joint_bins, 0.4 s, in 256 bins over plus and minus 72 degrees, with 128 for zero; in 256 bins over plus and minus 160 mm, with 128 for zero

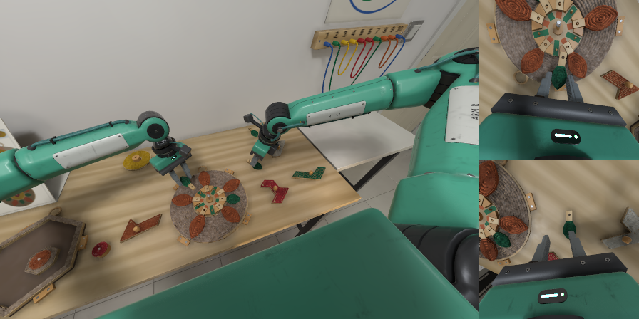R joints 114 55 -125 125 -94 57 28, 498 -223 874, 18 17 -97, 66 -75 -1, 40. L joints 85 30 -89 105 98 -86 106, 498 55 873, -21 -12 -97, -52 85 1, 31. Torso joints 555. Base. Camera 129 -27 1343, 62 -22 -75, -33 -94 0

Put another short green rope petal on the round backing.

121 130 130 125 121 128 139 92 125 125 126 128 123 133 137 65 128 128 128 128
